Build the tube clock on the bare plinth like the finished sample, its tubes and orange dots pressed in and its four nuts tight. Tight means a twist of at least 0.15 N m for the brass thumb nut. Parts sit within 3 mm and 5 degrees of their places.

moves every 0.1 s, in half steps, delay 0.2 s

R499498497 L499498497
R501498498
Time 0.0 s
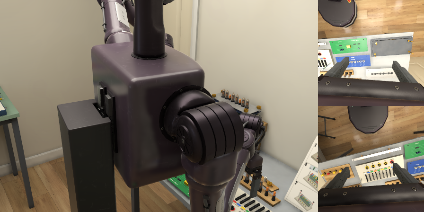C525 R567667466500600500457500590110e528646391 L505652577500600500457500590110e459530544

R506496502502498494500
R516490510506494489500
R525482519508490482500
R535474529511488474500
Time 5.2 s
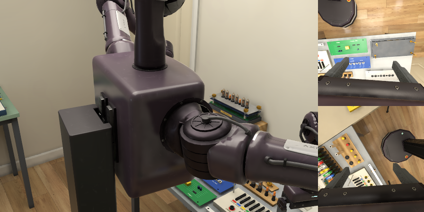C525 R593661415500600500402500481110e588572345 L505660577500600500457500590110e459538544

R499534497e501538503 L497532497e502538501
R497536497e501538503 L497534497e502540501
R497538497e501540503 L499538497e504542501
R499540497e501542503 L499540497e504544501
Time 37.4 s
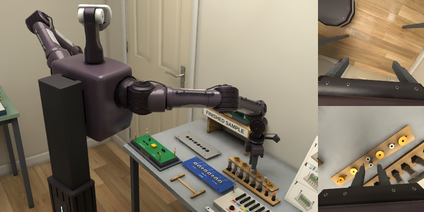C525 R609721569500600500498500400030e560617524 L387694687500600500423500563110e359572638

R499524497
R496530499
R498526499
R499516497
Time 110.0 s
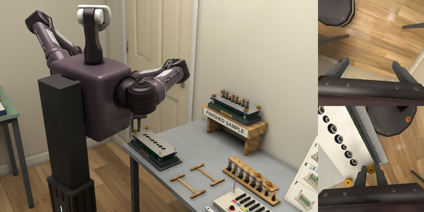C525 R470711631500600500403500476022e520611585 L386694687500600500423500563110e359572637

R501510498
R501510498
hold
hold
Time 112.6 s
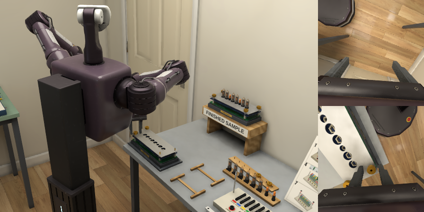C525 R471712630500600500403500476038e520612584 L386694687500600500423500563110e359572637

R592492451
R594498452
R594502453e558488441
R592502453e552486439
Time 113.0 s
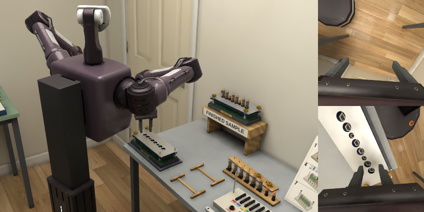C525 R486707623500600500403500476038e534607575 L386694687500600500423500563110e359572637

R592502453e550490434
R594502453e544492432
R594502452e538492432
R592502451e534494431
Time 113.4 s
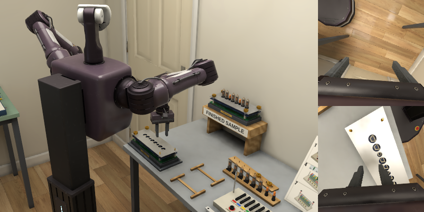C525 R507708613500600500403500476038e547605560 L386694687500600500423500563110e359572638

R594500453e529496432
R594502453e524496434
R592502453e519498439
R592502453e513496441
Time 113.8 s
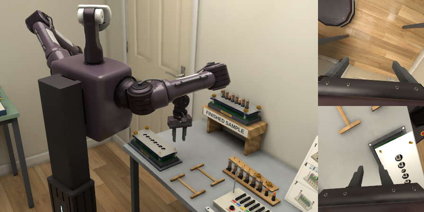C525 R528708603500600500403500476038e555603544 L386694687500600500423500563110e359572638

R592502453e510500444
R594500453e511516442
R594502452
R594504452e505516453
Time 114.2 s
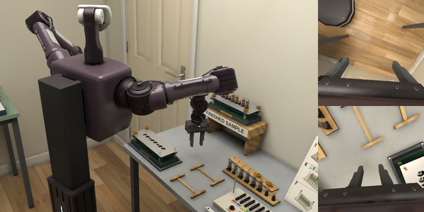C525 R549709593500600500403500476038e558602529 L386694687500600500423500563110e359572638

R594502453e503518459
R592502453
R592502453
R591500455
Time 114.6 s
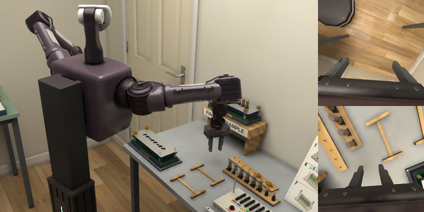C525 R570710583500600500403500476038e560607518 L387694687500600500423500563110e359572638

R591500455
R592502453
R592504453
R591506455
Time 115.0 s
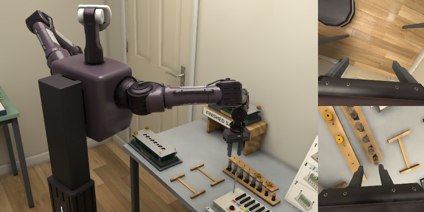C525 R591710574500600500403500476038e560608514 L387694687500600500423500563110e359572638

R584522458e501538536
R569542464
R537552479
R511548493
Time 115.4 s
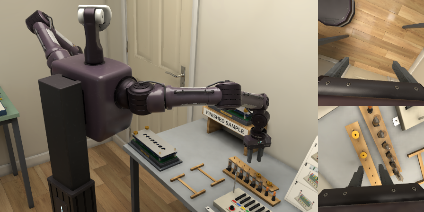C525 R611713564499600500403500476038e560613518 L387694687500600500423500563110e359572638

R498528499
R498506499
hold
hold
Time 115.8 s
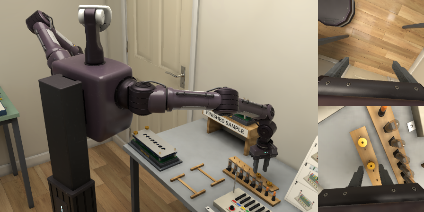C525 R616723561499600500403499476038e560620524 L387694687500600500423500563110e359572637

hold
hold
R496498499
R496498501
hold
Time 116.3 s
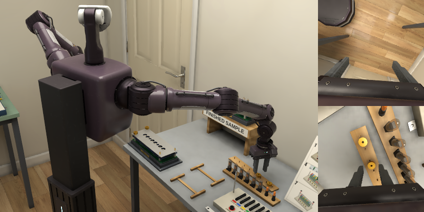C525 R616723562500600500403500476038e560620524 L387694687500600500423500563110e359572638

hold
hold
R496512499
R496524499
R496528499
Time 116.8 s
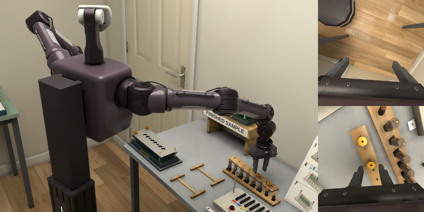C525 R616723562500600500403500476038e560620524 L387694687500600500423500563110e359572638

R498524499
R498516499
hold
R497500497
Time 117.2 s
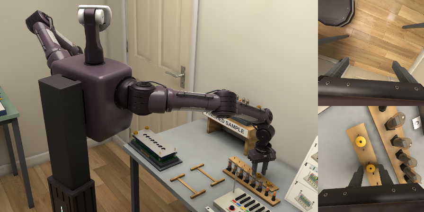C525 R616729562500600500403500476038e559623526 L387694687500600500423500563110e359572638

R497498497500500500473
hold
hold
hold
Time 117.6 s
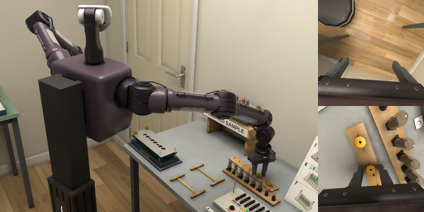C525 R616730562500600500403500476038e559624527 L387694687500600500423500563110e359572637

hold
hold
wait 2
R499484497
R499466497
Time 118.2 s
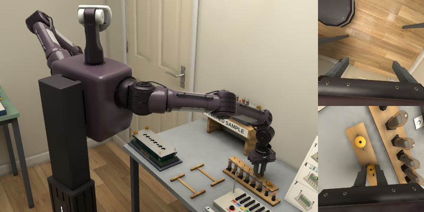C525 R616730562500600500403500476022e559624527 L387694687500600500423500563110e359572638

R497450497
R492438499
R468430506
R441432512
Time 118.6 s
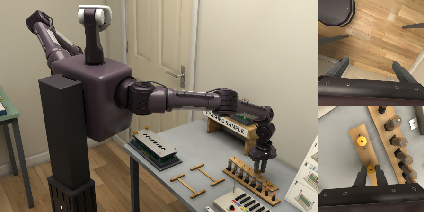C525 R616723562500600500403500476022e560620524 L387694687500600500423500563110e359572637

R416452516e499466447
R401476519
R393490523
R394494526
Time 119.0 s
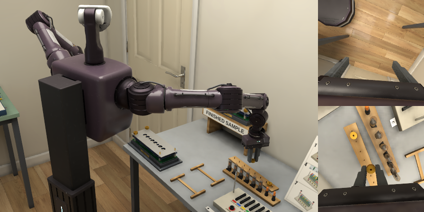C525 R604710565500600500403500476022e560611512 L387694687500600500423500563110e359572638

R395494524
R393494523
R393494523e501496503
R394494521e502494511
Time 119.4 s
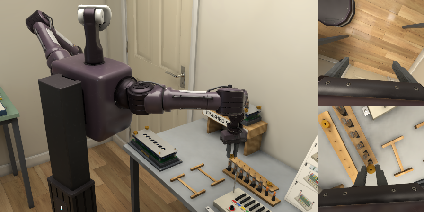C525 R581708570500600500403500476022e559611505 L387694687500600500423500563110e359572638

R396494522e504498520
R396494522e505500529
R395494524e506500540
R395494524e505500548
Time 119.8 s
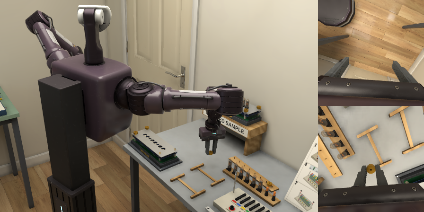C525 R558707575500600500403500476022e559611507 L386694687500600500423500563110e359572638

R395494524e506498559
R396494522e500500570
R396496522e498498575
R396494522e490496587
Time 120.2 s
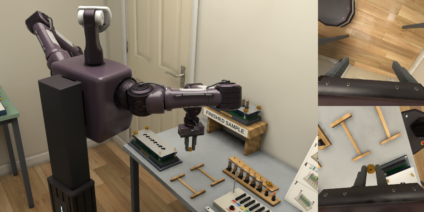C525 R534706581500600500403500476022e560610517 L386694687500600500423500563110e359572638

R395494524502500501500e482480597
R403506518
R434518514
R465532505
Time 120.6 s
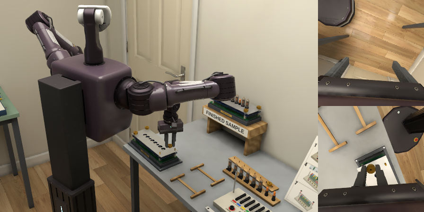C525 R511705586500600500403500476022e558609537 L386694687500600500423500563110e359572638

R487524500
hold
hold
hold
